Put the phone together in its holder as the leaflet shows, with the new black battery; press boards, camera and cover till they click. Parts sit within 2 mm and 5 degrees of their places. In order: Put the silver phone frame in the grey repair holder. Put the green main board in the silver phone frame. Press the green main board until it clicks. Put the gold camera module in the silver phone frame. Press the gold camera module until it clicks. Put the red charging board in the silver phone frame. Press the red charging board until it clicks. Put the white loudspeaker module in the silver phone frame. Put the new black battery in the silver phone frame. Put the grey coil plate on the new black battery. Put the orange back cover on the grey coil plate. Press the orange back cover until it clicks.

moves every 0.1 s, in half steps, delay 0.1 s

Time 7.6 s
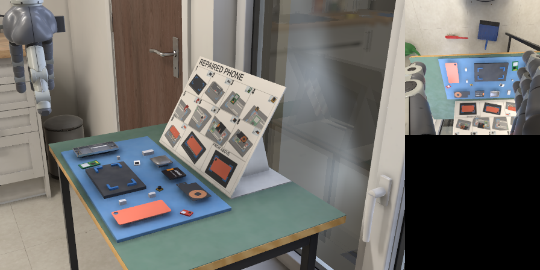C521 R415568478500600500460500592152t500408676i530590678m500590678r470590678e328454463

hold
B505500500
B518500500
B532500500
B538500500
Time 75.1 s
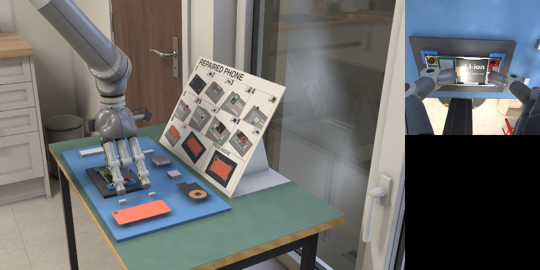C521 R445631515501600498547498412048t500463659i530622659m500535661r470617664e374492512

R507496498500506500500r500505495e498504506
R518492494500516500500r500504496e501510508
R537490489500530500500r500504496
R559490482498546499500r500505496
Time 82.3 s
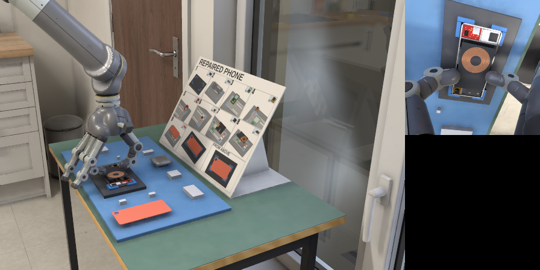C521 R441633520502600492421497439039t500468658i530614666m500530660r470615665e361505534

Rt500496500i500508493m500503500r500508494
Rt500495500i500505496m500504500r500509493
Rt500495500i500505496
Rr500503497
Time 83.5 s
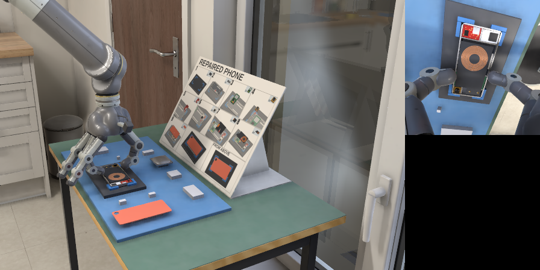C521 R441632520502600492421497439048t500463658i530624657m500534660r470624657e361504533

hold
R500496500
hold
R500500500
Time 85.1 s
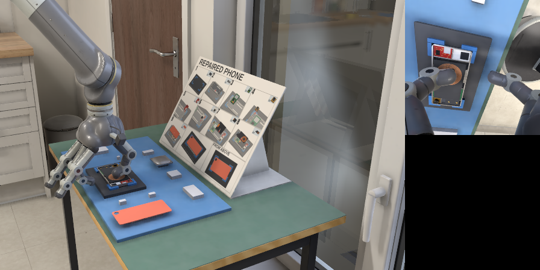C521 R437633508497600498421497439048t500463658i530624657m500534660r470624657e366500527

R494502498
Rt500501501
hold
R498498499
R498488499
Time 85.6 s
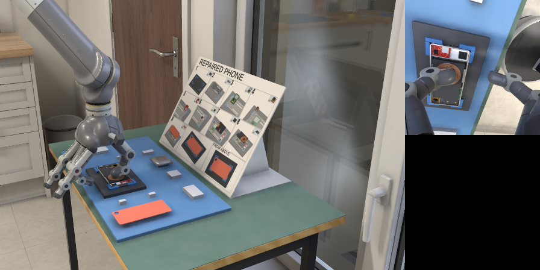C521 R436633508498600498421497439048t500463658i530624657m500534660r470624657e366499527

R500486500
R500490500
hold
hold
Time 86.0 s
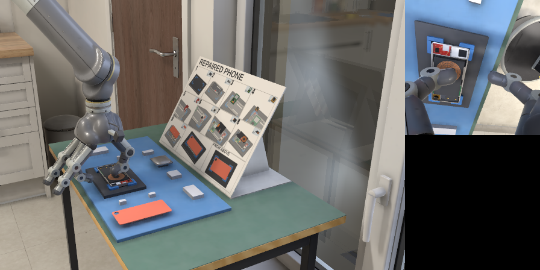C521 R436631508497600498421497439048t500464659i530624657m500534660r470624657e365498526

hold
R508496491500492500500t500498501m500502503
R517490480500480500500
R529488465501464498500
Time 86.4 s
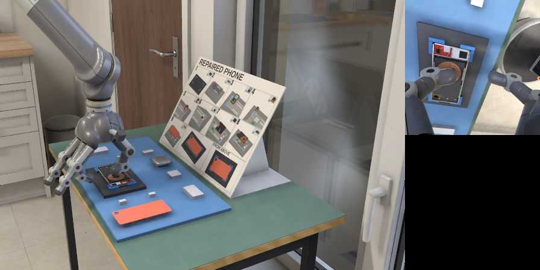C521 R437631507497600498422496437048t500463659i530624657m500535661r470624657e365498526

R541490454501450498500t500499501
R550492443501438498500
R555494437501430498500
R558498434501428498500t500499501
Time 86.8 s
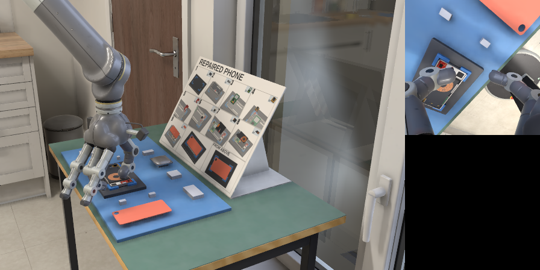C521 R447629496499600498456498410051t500462660i530624657m500537663r470624657e373495516

R558500434502428501500
R554504438502434501500
R547506443501442498500
R537508455501454498500
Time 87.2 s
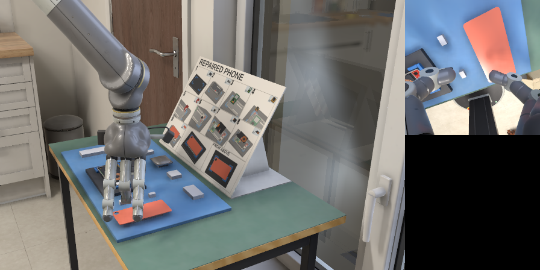C521 R459629482500600498508498400052t500461661i530624657m500537663r470624657e384496501

R527508468501464498500
R519510480501476498500
R510508488501488498500
R504504495500496500500
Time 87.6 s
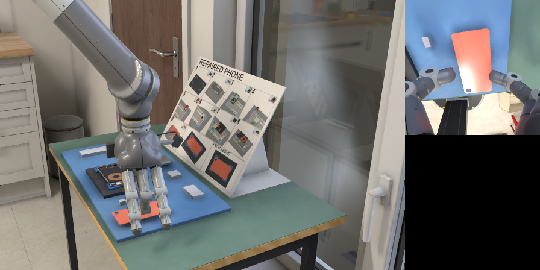C521 R465631475500600499532499405052t500461661i530624657m500537663r470624657e390498493

R500500500
hold
hold
R501506498
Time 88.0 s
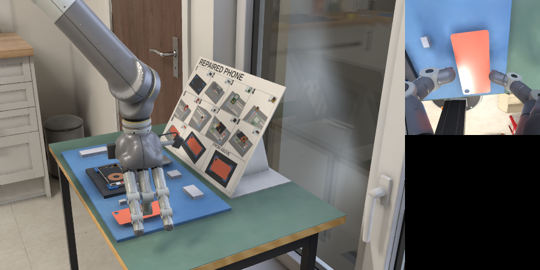C521 R465631475500600499533499406052t500461661i530624657m500537663r470624657e391499492

R503514497500498500500
R501516498
R501514498
R501510498
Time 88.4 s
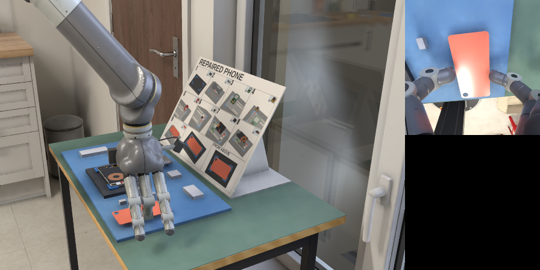C521 R465634475500600499534499406052t500461661i530624657m500537663r470624657e392500492

R500506500
R500502500
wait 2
Rt500506497m500495497
R500500500
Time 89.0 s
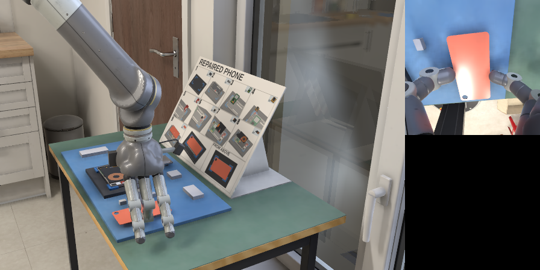C521 R465635474500600499534499406052t500461661i530624657m500537663r470624657e392501492

Rt500505497
Rt500499500m500500501r500500501
Rt500499501i500495505m500499500r500496504
Rt500500501i500493506m500498500r500493506
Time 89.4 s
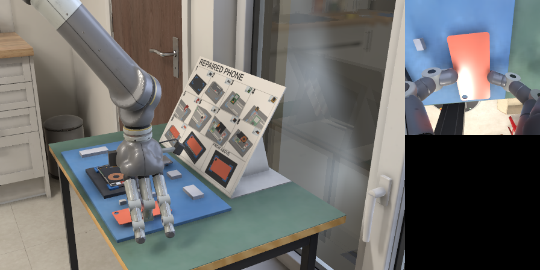C521 R465635474500600499534499406045t500465658i530624657m500533661r470625657e392501492

Rt500501500i500493506m500498499r500493506
R500500500i500494505r500492506
R500498500i500494505r500492506
R500494500t500502498i500494504m500497498
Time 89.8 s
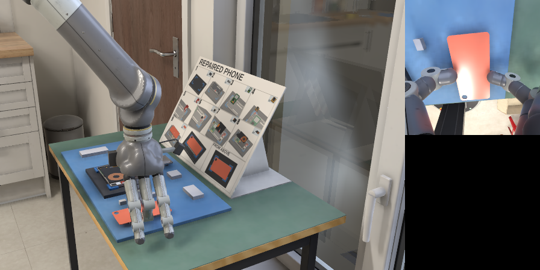C521 R465635474500600499534499406046t500464659i530618663m500533661r470618662e392501492

R500492500i500498501r500494504
R500490500
R500490500t500502499i500498501r500497502
R500490500i500495503r500498501
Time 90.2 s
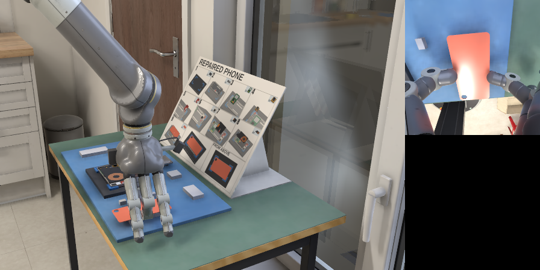C521 R465634474500600499534499406045t500464658i530613666m500533660r470610668e392500492

hold
hold
hold
R495494509500510500500
